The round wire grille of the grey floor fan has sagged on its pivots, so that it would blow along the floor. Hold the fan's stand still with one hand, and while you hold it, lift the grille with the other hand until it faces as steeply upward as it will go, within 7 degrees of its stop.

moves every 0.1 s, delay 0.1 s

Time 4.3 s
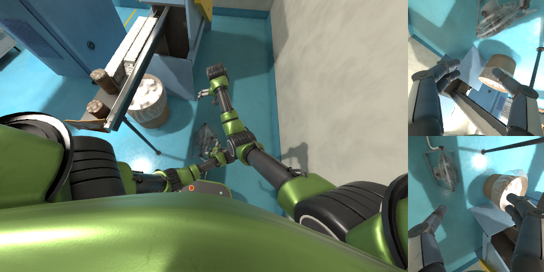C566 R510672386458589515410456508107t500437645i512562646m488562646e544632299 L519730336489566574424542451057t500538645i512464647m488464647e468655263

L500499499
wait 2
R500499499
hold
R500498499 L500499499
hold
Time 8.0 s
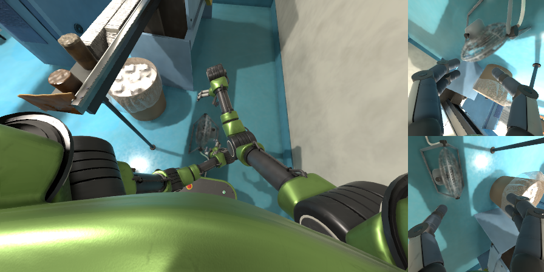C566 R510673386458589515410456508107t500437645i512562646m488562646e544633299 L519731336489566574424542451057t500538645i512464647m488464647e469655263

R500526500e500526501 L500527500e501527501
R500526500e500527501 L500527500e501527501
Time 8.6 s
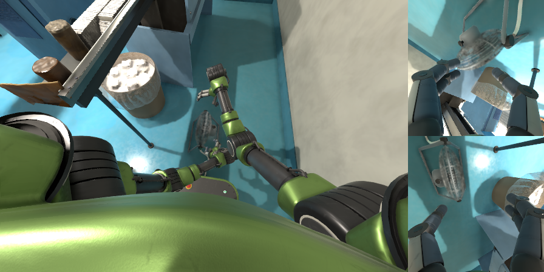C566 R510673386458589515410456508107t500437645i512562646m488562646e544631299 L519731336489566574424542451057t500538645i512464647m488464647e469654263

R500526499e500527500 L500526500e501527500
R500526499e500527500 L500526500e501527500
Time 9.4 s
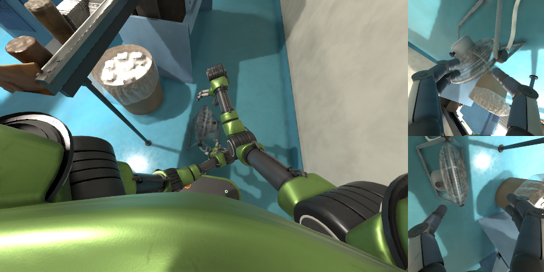C566 R510673386458589515410456508107t500437645i512562646m488562646e544632299 L519731336489566574424542451057t500538645i512464647m488464647e469655263

R500526499e500527500 L500526500e501527500
R500526499e500527500 L500526500e500527500
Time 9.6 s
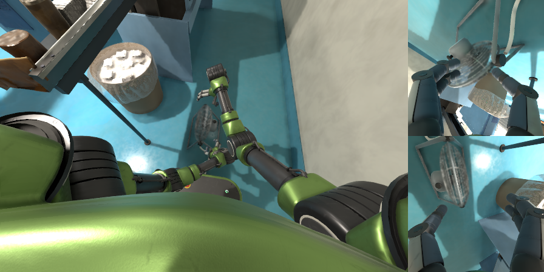C566 R510673386458589515410456508107t500437645i512562646m488562646e544633299 L519731336489566574424542451057t500538645i512464647m488464647e469655263

R500525499e500527500 L500525500e500527500
R500523500e500526501 L500523500e499527500
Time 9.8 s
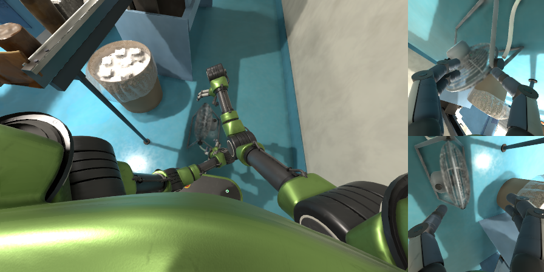C566 R510673386458589515410456508107t500437645i512562646m488562646e544631299 L519731336489566574424542451057t500538645i512464647m488464647e469654263

R500520500e500525502 L500520499e498527499
R500515500e500520501 L500516499e499522499
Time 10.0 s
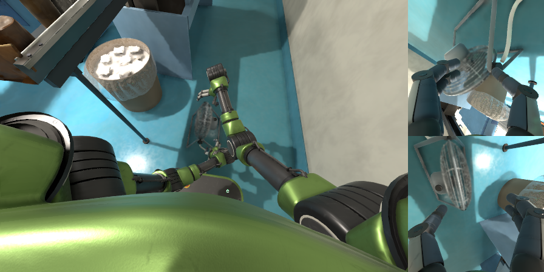C566 R510673386458589515410456508107t500437645i512562646m488562646e544631299 L519730336489566574424542451057t500538645i512464647m488464647e468654263

R500511499e500514501 L500512499e499515500
R500506499 L500507500e500508500
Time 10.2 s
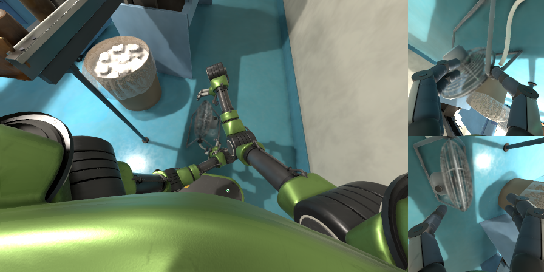C566 R510671386458589515410456508107t500437645i512562646m488562646e544632299 L519729336489566574424542451057t500538645i512464647m488464647e468655263

hold
hold
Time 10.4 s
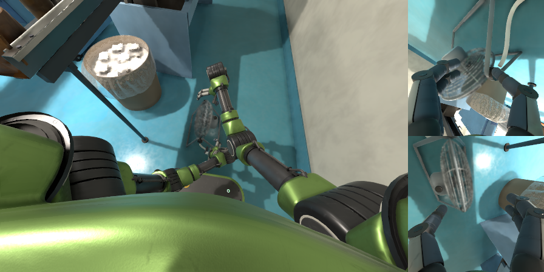C566 R510671386458589515410456508107t500437645i512562646m488562646e544632299 L519729336489566574424542451057t500538645i512464647m488464647e468655263

hold
R500501500
R500504500e500503500 L500504500e501503500
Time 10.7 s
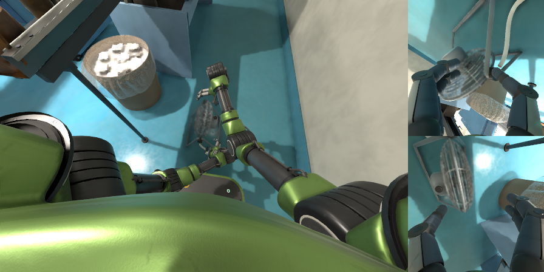C566 R510671386458589515410456508107t500437645i512562646m488562646e544632299 L519729336489566574424542451057t500538645i512464647m488464647e468655263

R500511500e500511500 L500511499e501511500
R500520499e500520500 L499520499e501519500
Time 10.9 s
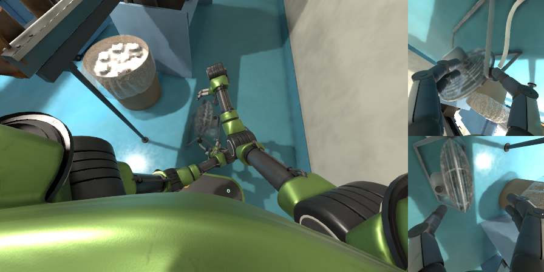C566 R510672387458589515410456508107t500437645i512562646m488562646e544632299 L519729336489566574424542451057t500538645i512464647m488464647e468655263

R500528499e500526499 L500528499e502524501
R500531499e500527499 L500531500e502526501
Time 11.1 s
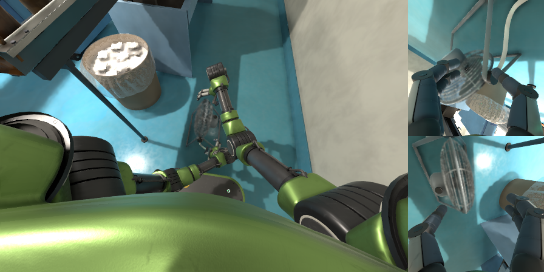C566 R510672386458589515410456508107t500437645i512562646m488562646e544632299 L519730336489566574424542451057t500538645i512464647m488464647e468655263

R500530500e500527499 L500531500e502526501
R500528500e500527500 L500528500e501526501
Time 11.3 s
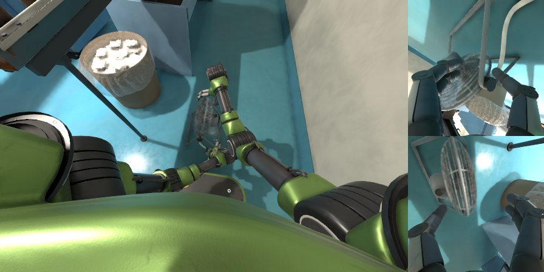C566 R510673386458589515410456508107t500437645i512562646m488562646e544631299 L519731336489566574424542451057t500538645i512464647m488464647e468654263

R500527500e500527500 L500527500e501527501
R500526499e500527500 L500526500e500527500
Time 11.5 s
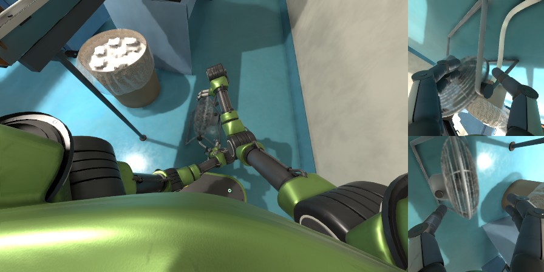C566 R510673386458589515410456508107t500437645i512562646m488562646e544631299 L519731336489566574424542451057t500538645i512464647m488464647e469654263

R500524499e500527500 L500524500e499527500
R500517499e500524501 L500517500e498525499
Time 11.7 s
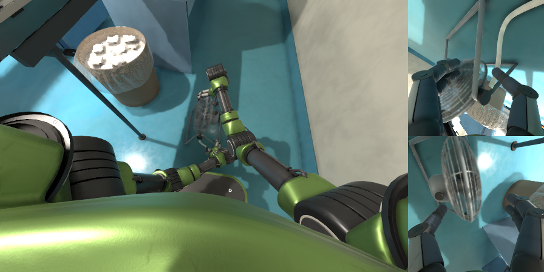C566 R510673386458589515410456508107t500437645i512562646m488562646e544631299 L519731336489566574424542451057t500538645i512464647m488464647e469654263

hold
hold
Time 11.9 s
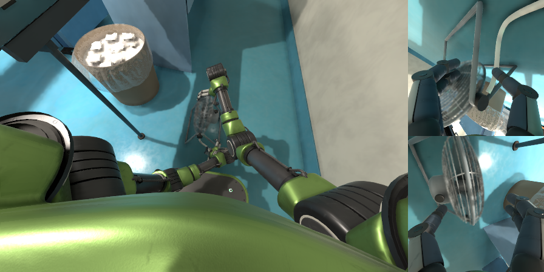C566 R510672386458589515410456508107t500437645i512562646m488562646e544632299 L519730336489566574424542451057t500538645i512464647m488464647e468654263

R500500500
hold
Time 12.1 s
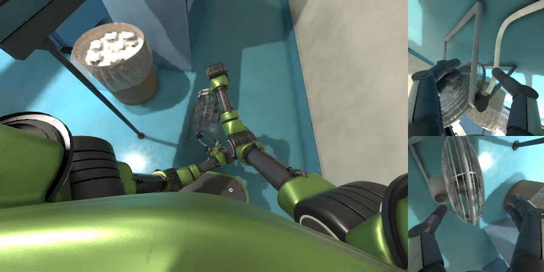C566 R510671386458589515410456508107t500437645i512562646m488562646e544632299 L519729336489566574424542451057t500538645i512464647m488464647e468655263

hold
hold
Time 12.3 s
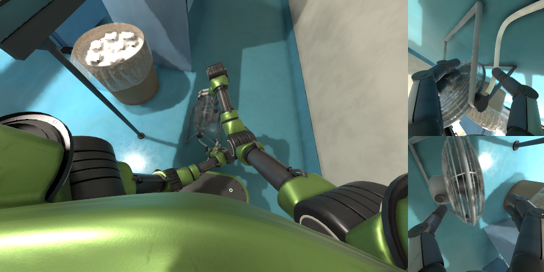C566 R510672386458589515410456508107t500437645i512562646m488562646e544632299 L519729336489566574424542451057t500538645i512464647m488464647e468655263

R500502500 L500504504t500498500i500502500m500502500
R500504500500500499500 L499509510t500495500i500505500m500505500
R500508501500500498500 L499514516
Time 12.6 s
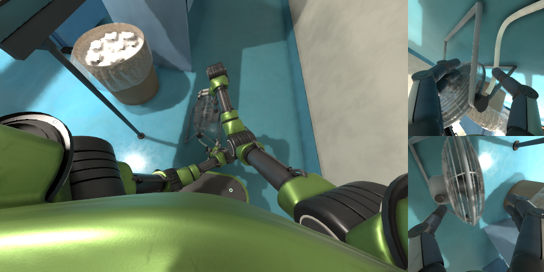C566 R510672387458589515410456508107t500437645i512562646m488562646e544632299 L519730337489566574424542451056t500537645i512464647m488464647e469655264

R499511502 L499517519t500495500i500505500m500505500
R499513503500500497500 L498518520500500501500t500495500i500505500m500505500
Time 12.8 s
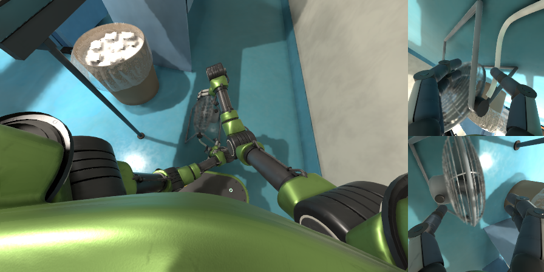C566 R510673387459590514410457508107t500437645i512562646m488562646e544632299 L518732339489566574424542451050t500534645i512467647m488467647e470655265

R499515503500500497500 L498517519t500495500i500505500m500505500
R500515502500500497500 L498514517t500495500i500505500m500505500
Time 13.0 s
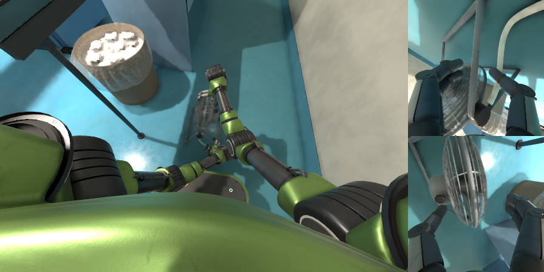C566 R510675387460590514409458508107t500437645i512562646m488562646e543632300 L518735342489566574424542451045t500532645i512470647m488470647e472654267

R500515502500500497500 L498511513t500495500i500505500m500505500
R500515502500500497500 L499508510t500495500i500505500m500505500
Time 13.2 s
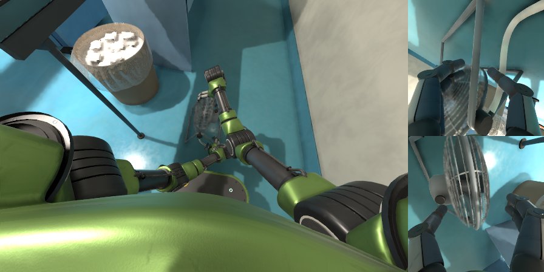C566 R510679388462591514409460508107t500437645i512562646m488562646e543631300 L518738346488566574424541451037t500528645i512473647m488473647e476653270

R499514502 L499505507t500496500i500505500m500505500
R500513502500500498500 Lt500496500i500505500m500505500
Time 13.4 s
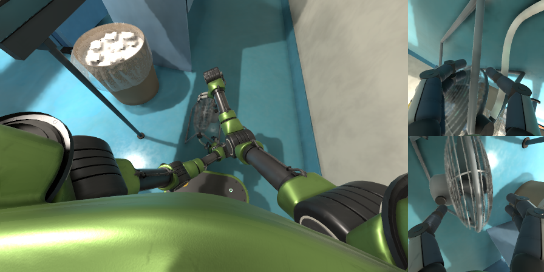C566 R510680388463592514408462508107t500437645i512562646m488562646e542631300 L517739347488566574424541451033t500526645i512476647m488476647e476652271

R501513501500500498500 Lt500496500i500505500m500505500
R501511501500500497500 L500500500t500496500i500505500m500505500
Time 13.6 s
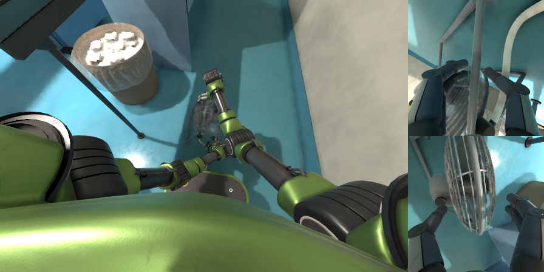C566 R510683388464592514408463508107t500437645i512562646m488562646e542631301 L517740348488566574424541451028t500523645i512478647m488478647e477652271

R501510501 L500500500t500496500i500505500m500505500
R500508501500501498500 Lt500496500i500505500m500505500
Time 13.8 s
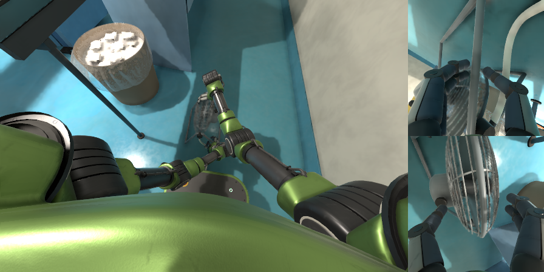C566 R510685389465593514407464508107t500437645i512562646m488562646e542630301 L517740348488566574424542451022t500521645i512481647m488481647e477652272

R500507501 Lt500496500i500505500m500505500
R500506500 Lt500496500i500501500m500505500
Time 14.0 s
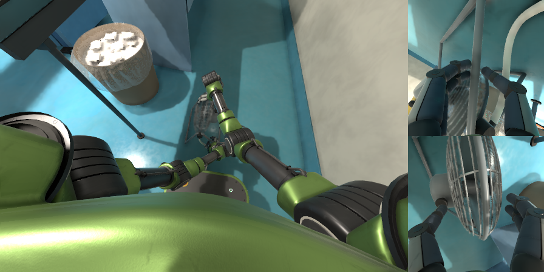C566 R510687389467593514407465508107t500437645i512562646m488562646e541630301 L517740348488566574424542451016t500518645i512484647m488485647e477652272

R501504500500500499500 Lt500496500m500505500
R501503500 Lt500496500m500505500
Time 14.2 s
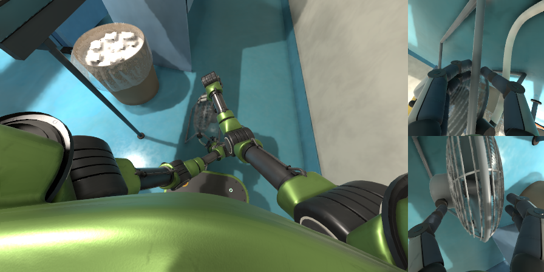C566 R510688389467593514407466509107t500437645i512562646m488562646e541630301 L517740348488566574424542451013t500516645i512485647m488487647e477652272

Lt500501500m500505500
Lt500497499i500504499m500503499
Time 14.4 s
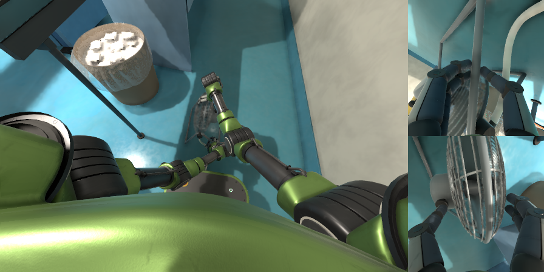C566 R511689389467594514406466508107t500437645i512562646m488562646e541629302 L517740348488566574424542451010t500514646i512484647m488489647e477652272

Lt500491496i500509497m500506497
Lt500485493i500513495m500510494
Lt500485493i500513495m500511494
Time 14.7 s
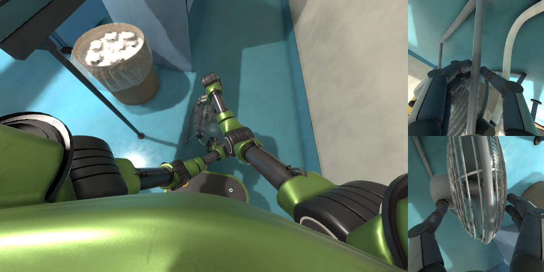C566 R511689389468594514406466508107t500437645i512562646m488562646e541629302 L517740348488566574424542451007t500513644i512485646m488491646e477652272

Li500513495m500511495
hold
R501499499500500501500 Lm500510496
R504500499501500502500
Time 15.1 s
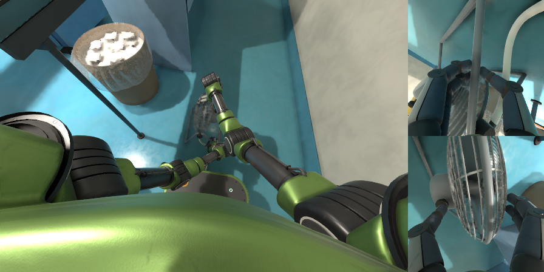C566 R511689389467593514406466508107t500437645i512562646m488562646e541629301 L517740348488566574424542451007t500512644i512485646m488492646e477652272

R508501499501500505500
R513502498501500507500
